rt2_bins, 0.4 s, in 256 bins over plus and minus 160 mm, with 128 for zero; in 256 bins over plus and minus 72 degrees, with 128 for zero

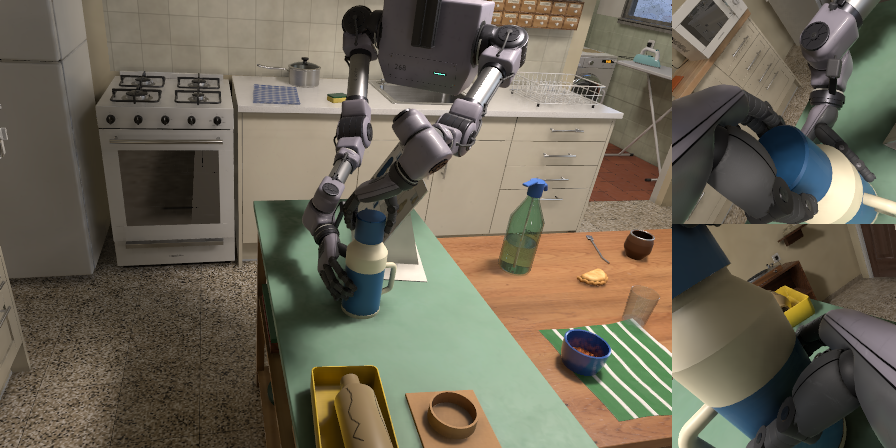R 634 92 900, 5 90 -43, 100 -4 1, 90, tips 16 -6 125, 25 100 126, 5 98 126, -15 95 122, -38 94 107. L 636 101 1049, 0 0 -100, -5 100 0, 63, tips 20 -9 124, 24 -87 126, 5 -86 126, -14 -79 122, -35 -78 109. Base. Camera 1611 451 1582, -81 -36 -46, -44 89 8

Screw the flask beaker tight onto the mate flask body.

0 127 112 134 128 128 128 1 127 123 127 128 134 127 128 135 128 127 135 128 127 134 125 126 128 168 128 128 128 21 125 139 128 129 119 129 128 116 128 127 115 128 126 115 126 128 128 128
